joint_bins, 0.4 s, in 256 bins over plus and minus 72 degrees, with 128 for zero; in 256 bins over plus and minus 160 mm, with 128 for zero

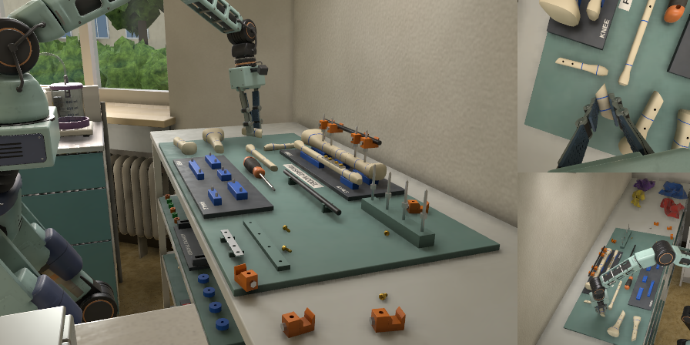R joints -21 58 10 61 -19 62 94, 634 250 70, 8 -13 -99, -85 -53 0, 23. Torso joints 349. Base. Camera 183 -1068 357, 32 90 -29, 94 -33 0

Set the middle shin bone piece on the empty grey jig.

137 105 124 166 132 113 135 23 128 128 128 128
